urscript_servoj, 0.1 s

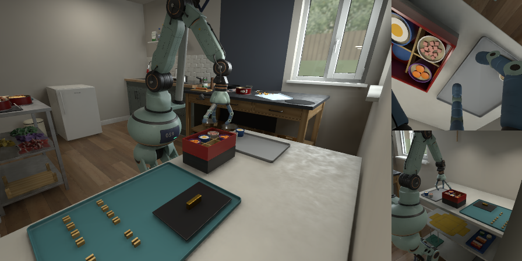R joints -11 12 126 -11 35 -72, 355 54 931, 1 -8 -100, -4 100 -8, 113, tips 0 -111 126, 35 20 146, -36 21 147. Torso joints 263. Base. Camera 882 -679 1194, -64 69 -33, 73 68 0
servoj([-0.1962, 0.2050, 2.1957, -0.1857, 0.6120, -1.2590])
rq_move(52)
set_thumb([0.000, -0.111, 0.126])
set_index([0.035, 0.020, 0.146])
set_middle([-0.036, 0.021, 0.147])
set_torso([0.263])
set_base([0.000, 0.000, 0.0000])

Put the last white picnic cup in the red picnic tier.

servoj([-0.3245, 0.2474, 2.1779, -0.2058, 0.5871, -1.3573])
rq_move(51)
set_thumb([0.000, -0.112, 0.126])
set_index([0.036, 0.020, 0.146])
set_middle([-0.036, 0.021, 0.146])
